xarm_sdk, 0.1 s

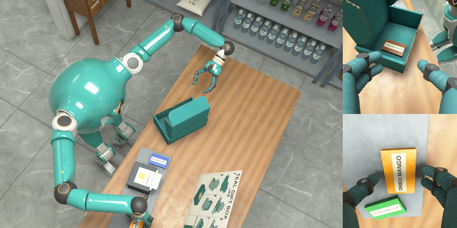R 596 -321 40, 0 -9 -100, 96 29 -2, 68, tips 0 -43 146, 12 42 147, -12 42 147. L 434 370 159, -5 -79 -61, -100 7 0, 56, tips 0 37 146, 12 -36 147, -12 -36 147. Base. Camera 803 -440 1572, -25 37 -89, 79 61 4
right.set_servo_cartesian([596.1, -321.5, 39.8, -178.7, 5.0, 107.0])
right.set_gripper_position(456)
right.move_thumb(0.0, -42.7, 145.6)
right.move_index(11.5, 41.8, 146.8)
right.move_middle(-11.5, 42.3, 146.7)
left.set_servo_cartesian([434.4, 369.8, 159.2, -179.9, -52.4, -93.9])
left.set_gripper_position(379)
left.move_thumb(0.0, 37.3, 145.7)
left.move_index(11.5, -36.4, 146.8)
left.move_middle(-11.5, -35.7, 146.7)
base.move(0.0, 0.0, 0.0)

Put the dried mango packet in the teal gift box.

right.set_servo_cartesian([596.0, -323.6, 28.3, -179.0, 3.9, 107.0])
right.set_gripper_position(460)
right.move_thumb(0.0, -42.1, 145.6)
right.move_index(11.5, 42.3, 146.9)
right.move_middle(-11.5, 42.7, 147.1)
left.set_servo_cartesian([434.4, 370.0, 159.1, -179.9, -52.3, -93.9])
left.set_gripper_position(377)
left.move_thumb(0.0, 37.0, 145.7)
left.move_index(11.5, -36.5, 146.8)
left.move_middle(-11.5, -36.0, 146.7)
base.move(-0.1, 0.1, 0.0)
